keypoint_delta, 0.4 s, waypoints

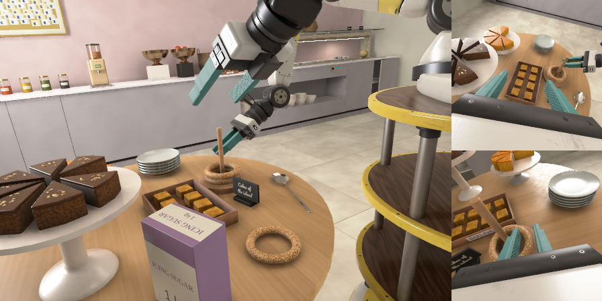R -44 285 850, -77 57 -29, -36 0 93, 29. L -20 64 509, -54 62 57, 78 10 62, 81. Camera 1021, -2 32 95, 100 7 0

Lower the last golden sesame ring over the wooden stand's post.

R529451569503499492497499505 L541589481438490461521503501
